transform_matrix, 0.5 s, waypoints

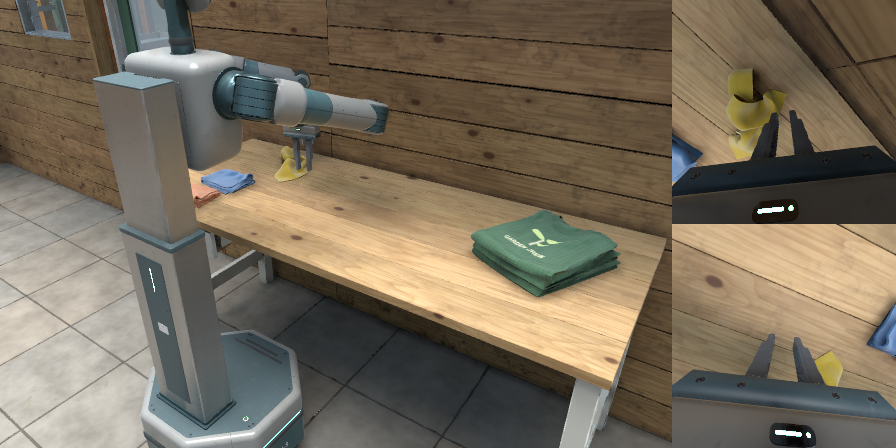R 525 0 905, -1 0 -100, -22 98 0, 34. L 746 161 907, 6 -1 -100, 80 -60 5, 21. Base. Camera -887 -1212 1648, 70 53 -47, 59 -81 -3
right matrix: -0.976 -0.219 -0.005 0.525 -0.219 0.976 -0.003 0.000 0.006 -0.002 -1.000 0.905; gripper: 0.034
left matrix: 0.599 0.799 0.058 0.746 0.801 -0.599 -0.007 0.161 0.029 0.051 -0.998 0.907; gripper: 0.021
base: 0.000 0.000 0.000

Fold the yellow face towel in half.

right matrix: -0.925 0.380 0.001 0.553 0.380 0.925 0.002 0.130 0.000 0.002 -1.000 0.871
left matrix: 0.854 0.520 0.015 0.762 0.520 -0.854 -0.005 0.181 0.010 0.012 -1.000 0.879; gripper: 0.017
